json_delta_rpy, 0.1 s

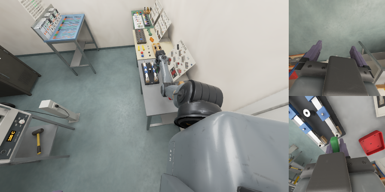R 202 -803 1007, 0 -3 -100, -100 1 0, 20. L 579 275 1051, 0 0 -100, 0 -100 0, 94. Base. Head -77 60. Camera 175 -65 1754, 11 -49 -87, -98 -22 0

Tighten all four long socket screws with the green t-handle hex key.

{"right": {"position": {"x": -0.1, "y": 0.5, "z": -0.8}, "grip": 0.11}}
